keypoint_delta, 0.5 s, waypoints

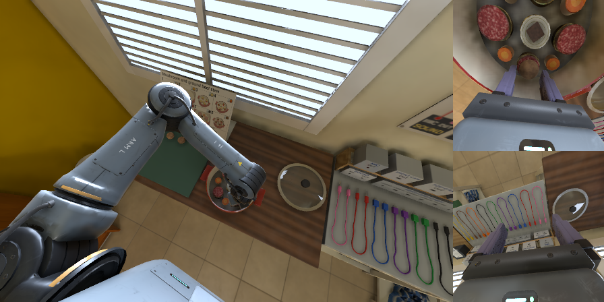R 552 361 -75, 0 100 0, -88 0 48, 94. L 54 702 100, 0 100 0, 94 0 34, 49. Base. Head 29 64. Camera 1557, 0 90 44, 100 0 0

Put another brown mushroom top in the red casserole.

L464438540505500502494500498 B500500500
